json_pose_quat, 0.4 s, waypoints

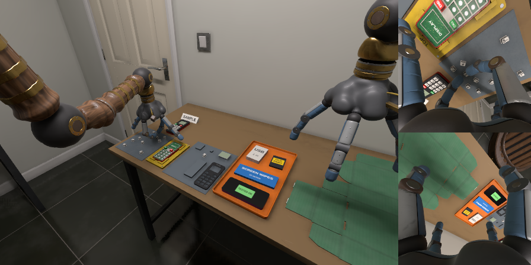R 624 -266 1044, 0 0 -100, 0 100 0, 195, tips 0 -110 179, 109 0 179, 0 109 179, -109 0 179. L 601 440 838, 4 -3 -100, -98 -21 -3, 15, tips 0 18 163, 139 0 163, 0 -17 163, -146 0 157. Base. Camera 105 -255 1358, 64 55 -53, 63 -78 -5
{"right": {"position": [0.624, -0.266, 1.044], "rotation": [0.001, 0.000, -1.000, 0.000], "gripper": 0.195, "thumb": [0.000, -0.110, 0.179], "index": [0.109, 0.000, 0.179], "middle": [0.000, 0.109, 0.179], "ring": [-0.109, 0.000, 0.179]}, "left": {"position": [0.601, 0.440, 0.838], "rotation": [0.002, 0.778, -0.628, 0.025], "gripper": 0.015, "thumb": [0.000, 0.018, 0.163], "index": [0.139, 0.000, 0.163], "middle": [0.000, -0.017, 0.163], "ring": [-0.146, 0.000, 0.157]}, "base": [0.000, 0.000, 0.000]}

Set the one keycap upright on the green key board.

{"right": {"position": [0.623, -0.266, 1.045]}, "left": {"position": [0.607, 0.467, 0.838], "rotation": [0.000, 0.790, -0.613, -0.001], "index": [0.143, 0.000, 0.160], "middle": [0.000, -0.018, 0.163], "ring": [-0.145, 0.000, 0.158]}, "base": [0.000, 0.000, -0.001]}
